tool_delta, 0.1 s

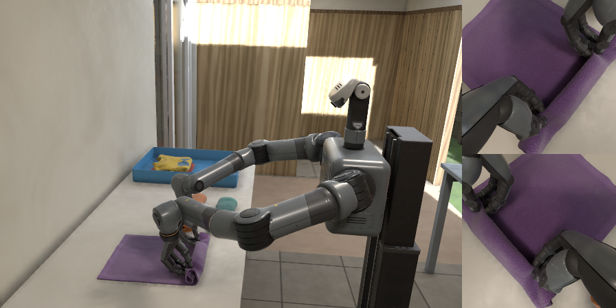R -109 770 1348, 67 74 -8, -74 65 -20, 0, tips 18 43 121, 25 59 125, 6 57 124, -13 52 121. L -122 772 1179, 68 73 -6, 68 -65 -34, 2, tips 18 -41 122, 25 -59 125, 6 -60 124, -13 -53 121. Base. Camera 1605, 1 30 95, 100 -3 0

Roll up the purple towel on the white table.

R498506499495499500501t504526487i498480491m500492496r500500500 L497495498505499500498t503475488i498519493m500510496r500500500 B500500500
